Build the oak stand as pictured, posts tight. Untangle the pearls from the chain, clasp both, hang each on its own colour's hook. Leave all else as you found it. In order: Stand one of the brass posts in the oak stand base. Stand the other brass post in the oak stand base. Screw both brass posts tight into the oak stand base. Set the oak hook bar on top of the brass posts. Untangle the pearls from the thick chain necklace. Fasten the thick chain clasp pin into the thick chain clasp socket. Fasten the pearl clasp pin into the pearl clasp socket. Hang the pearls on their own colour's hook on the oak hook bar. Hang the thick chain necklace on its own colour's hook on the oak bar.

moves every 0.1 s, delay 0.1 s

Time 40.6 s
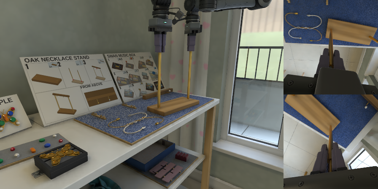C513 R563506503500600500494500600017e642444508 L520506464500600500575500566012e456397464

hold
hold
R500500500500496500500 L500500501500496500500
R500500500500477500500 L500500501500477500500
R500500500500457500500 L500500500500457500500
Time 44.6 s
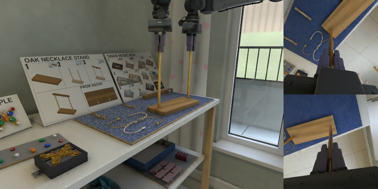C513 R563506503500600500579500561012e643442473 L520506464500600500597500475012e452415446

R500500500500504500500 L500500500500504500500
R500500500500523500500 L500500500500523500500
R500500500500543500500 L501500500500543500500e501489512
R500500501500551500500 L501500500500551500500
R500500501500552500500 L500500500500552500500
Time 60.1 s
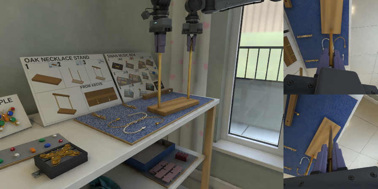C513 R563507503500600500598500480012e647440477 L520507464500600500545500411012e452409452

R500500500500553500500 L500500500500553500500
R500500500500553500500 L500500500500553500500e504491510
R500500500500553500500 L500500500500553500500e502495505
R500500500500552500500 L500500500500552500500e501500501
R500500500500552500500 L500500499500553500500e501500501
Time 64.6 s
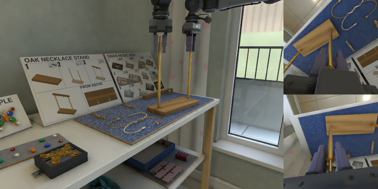C513 R562507503500600500444500417024e651440491 L520507464500600500400500493024e452416445

R500500499500448500500 L500500499500447500500
R500500501500448500500 L500500501500447500500e501499501
R501501500500447500500 L500500500500447500500e500498502
R500500500500447500500 L499500501500447501500e500498503
R500500500500448500500 L501500499500448500500e501501500
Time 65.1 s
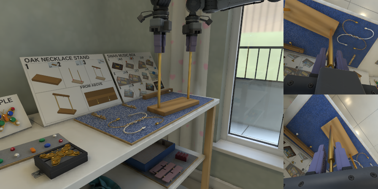C513 R563507503500600500542500409024e650439484 L520507464500600500454500411024e452416445

R500500500500448500500 L500500500500448500500e500500500
R500500500500448500500 L500500499500447500500e500500500
R500500500500448500500 L500500500500447500500e501499501
R500500500500448500500 L500500500500447500500e500499501
R499500500500447500500 L500500500500447500500e500502498
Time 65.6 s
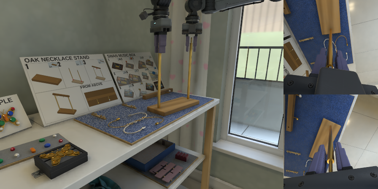C513 R563507503500600500599500487024e647440478 L520507464500600500551500414024e452416445

R500500500500447500500 L500500500500447500500e500500500
R500500500500451500500 L500500500500451500500
R500500500500470500500 L500500501500470500500
L500500499500490500500
hold
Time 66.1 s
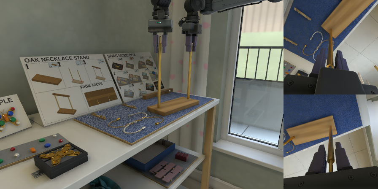C513 R563507503500600500579500561024e643442474 L520507464500600500597500475024e452417444

R500500500500500500476 L500500500500500500476
hold
hold
hold
hold
hold
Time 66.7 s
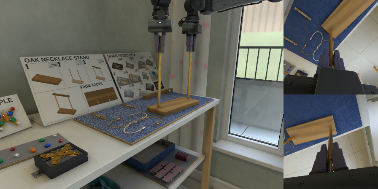C513 R563507503500600500579500561012e643442474 L520507464500600500597500475012e452417443

R500500500500504500500 L500500500500504500500
R500500500500523500500 L500500500500523500500e500493509
R500500500500543500500 L501500500500543500500
R500500500500551500500 L500500500500551500500
R500500500500552500500 L501500500500552500500e501486515
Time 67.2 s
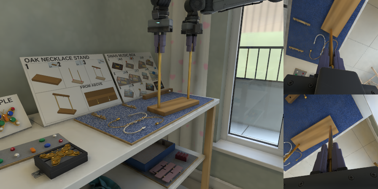C513 R563507503500600500595500530012e645441475 L520507464500600500583500444012e452415446

R500500500500552500500 L500500500500552500500
R500500500500553500500 L500500500500553500500
R500500500500553500500 L500500500500553500500e503485516
R500500500500552500500 L500500501500553500500
R500500500500552500500 L500500500500553500500
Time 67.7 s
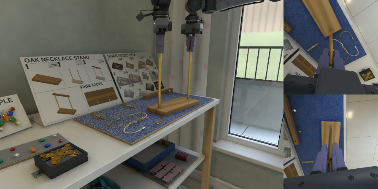C513 R563507503500600500575500434012e649440481 L520507464500600500496500400012e453407455

R500500500500552500500 L500500500500553500500e502495507
R500500500500553500500 L500500500500553500500e501499502
R500500500500553500500 L500500500500553500500e500501500
R500500500500553500500 L500500500500553500500e502499502
R500500500500553500500 L499500499500553500500e500500500
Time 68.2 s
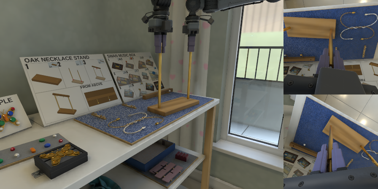C513 R563507503500600500474500403012e651440489 L520507464500600500408500461012e454404459

R500500501500552500500 L499500500500553500500e501498501
R500500500500552500500 L499500500500552500500e500499500
R500500500500553500500 L499500500500553500500e499502497
R500500500500553500500 L500500499500553500500e501501500
R500500500500552500500 L500500499500553500500e500500500
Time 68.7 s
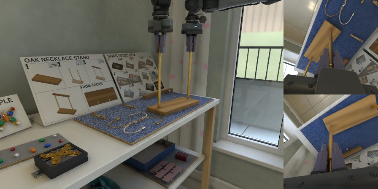C513 R563507503500600500408500462012e650441493 L520507464500600500413500549012e454404458

R500500500500553500500 L499500499500553500500e500499500
R500500500500553500500 L499500500500553500500e500501498
R500500500500553500500 L500500500500554500500e501498502
R500500500500553500500 L501500500500553500500e501500501
R500500500500554500500 L501500500500554500500e502498504
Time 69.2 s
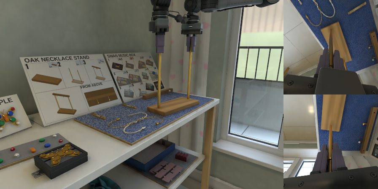C513 R563507503500600500418500558012e647442500 L520507464500600500495500600013e454403458

R499500500500554500500 L501500499500554500500
R499500500500549500500 L500500500500550500500
R499500500500531500500 L500500499500531500500
hold
L500500500500502500500
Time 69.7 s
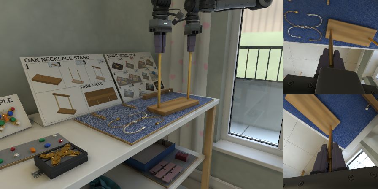C513 R563507503500600500492500600012e643444507 L520507464500600500573500568012e456399463

hold
hold
R500500500500500500512 L500500500500500500512
hold
hold
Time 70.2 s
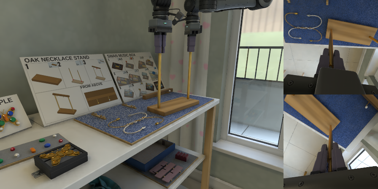C513 R563507503500600500494500600012e643444507 L520507464500600500574500567012e456399463

hold
hold
hold
R500500500500496500500 L500500500500496500500
R500500500500477500500 L500500500500477500500
